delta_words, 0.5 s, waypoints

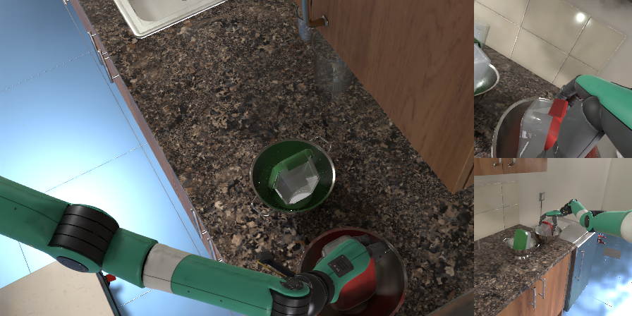R 124 1255 482, 15 96 22, 82 -24 52, 91, tips 22 3 153, 31 112 155, 5 117 154. Camera 1385, -7 86 51, 100 8 0

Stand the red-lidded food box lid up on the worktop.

R left 1 up 73 away 1 tipnear 5 tipright 7 close 15t500518500i499493501m501490500
